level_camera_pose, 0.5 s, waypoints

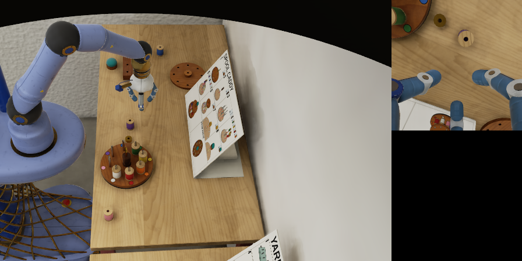R -103 1361 1224, 0 100 0, -2 0 100, 45, tips 0 -31 146, 26 15 147, -26 15 147. Base. Camera 1512, 6 78 63, 100 -7 0
R474840556500600500498500600045t500500500i500500500m500500500 B500500500

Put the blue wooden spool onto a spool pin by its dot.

R482841569500600501498499600045t500501500
